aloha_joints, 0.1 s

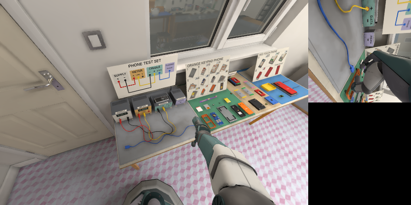R joints -90 40 103 -18 -58, 84 662 43, 51 46 -72, -67 74 0, 15, tips 17 26 106, 17 69 108, 7 44 74. Torso joints 473. Base. Head 113 52. Camera -90 242 696, -24 56 -79, 92 40 0
[-1.566, 0.707, 1.801, -0.321, -1.012, 0.16, 0.017, 0.026, 0.106, 0.017, 0.069, 0.108, 0.007, 0.044, 0.074, 0.473, 0.000, 0.000, 0.000, 1.980, 0.909]

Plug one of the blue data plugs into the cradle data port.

[-1.567, 0.708, 1.802, -0.324, -1.007, 0.16, 0.017, 0.026, 0.106, 0.016, 0.068, 0.107, 0.007, 0.044, 0.074, 0.473, 0.000, 0.000, 0.000, 1.980, 0.909]
